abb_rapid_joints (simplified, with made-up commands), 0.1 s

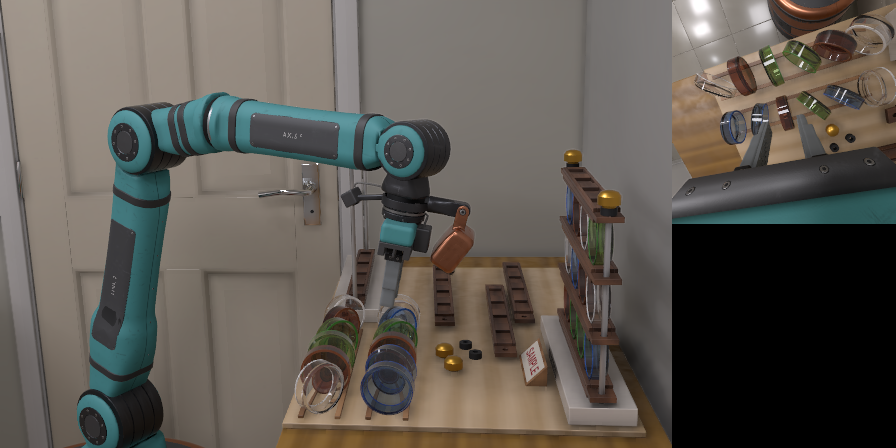R joints 16 10 83 -4 96 -24, 698 -201 146, -18 -2 -98, -14 99 0, 36. Camera 1047 -1423 560, -32 92 -23, 95 33 -3
MoveAbsJ [16.2,10.3,83.0,-4.1,95.9,-24.5], v10, fine, tool0;
g_MoveTo 36.0;

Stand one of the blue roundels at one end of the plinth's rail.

MoveAbsJ [20.4,12.5,82.7,-2.1,92.1,-15.6], v300, fine, tool0;
